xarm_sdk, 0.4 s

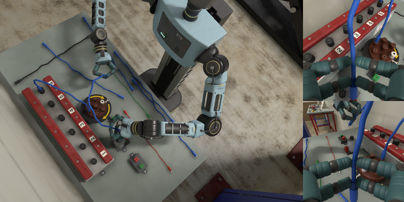R 444 -68 195, 41 86 -29, 90 -43 -2, 4, tips 19 -9 109, 19 11 109, -19 10 109, -19 -10 108. L 575 150 214, 50 -56 -66, -74 -68 1, 3, tips 19 9 109, 19 -10 109, -19 -10 109, -19 10 109. Base. Camera 710 322 1263, -33 -14 -93, -76 62 17
right.set_servo_cartesian([443.6, -68.1, 195.0, -176.1, -72.8, 60.7])
right.set_gripper_position(28)
right.move_thumb(18.5, -9.1, 109.4)
right.move_index(18.6, 10.7, 109.3)
right.move_middle(-18.6, 10.0, 108.5)
right.move_ring(-18.6, -9.7, 108.4)
left.set_servo_cartesian([575.4, 150.1, 214.1, 179.2, -48.6, -46.8])
left.set_gripper_position(22)
left.move_thumb(18.6, 8.9, 108.9)
left.move_index(18.6, -10.1, 108.9)
left.move_middle(-18.6, -10.0, 108.6)
left.move_ring(-18.6, 10.1, 108.7)
base.move(0.0, 0.0, 0.0)

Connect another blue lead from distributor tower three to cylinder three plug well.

right.set_servo_cartesian([504.1, -18.7, 207.1, -159.3, -85.6, 28.6])
right.set_gripper_position(0)
right.move_thumb(18.5, 0.2, 102.1)
right.move_index(18.6, -3.4, 98.6)
right.move_middle(-18.6, -3.9, 97.8)
right.move_ring(-18.6, 2.7, 98.4)
left.set_servo_cartesian([647.7, 74.2, 228.0, 180.0, -64.2, -35.3])
left.set_gripper_position(0)
left.move_thumb(18.6, 0.0, 102.1)
left.move_index(18.6, 3.2, 98.5)
left.move_middle(-18.6, 2.3, 98.4)
left.move_ring(-18.6, -3.2, 98.4)
base.move(0.2, 0.2, 0.0)
